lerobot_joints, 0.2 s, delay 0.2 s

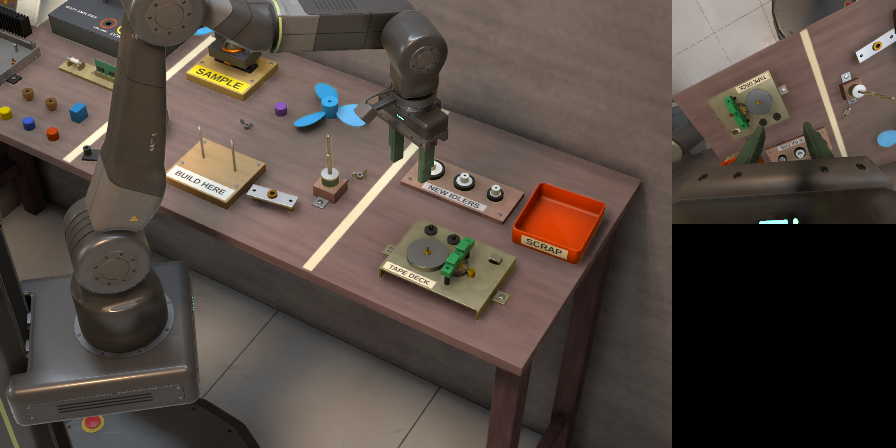R joints -12 25 77 0 77 -18, 543 34 176, -1 0 -100, -50 87 0, 54. Torso joints 388. Base. Camera 250 -1252 1341, 9 71 -70, 99 -15 -2
{"j1.pos": -11.7, "j2.pos": 25.5, "j3.pos": 77.3, "j4.pos": 0.2, "j5.pos": 77.5, "j6.pos": -18.4, "grip.pos": 49, "t1.pos": 388.0, "forward.pos": 0.0, "left.pos": 0.0, "turn_left.pos": 0.0}

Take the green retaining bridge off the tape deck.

{"j1.pos": -3.1, "j2.pos": 33.8, "j3.pos": 71.9, "j4.pos": -0.2, "j5.pos": 74.2, "j6.pos": -43.6, "grip.pos": 29, "t1.pos": 388.0, "forward.pos": -0.1, "left.pos": 0.0, "turn_left.pos": 0.0}
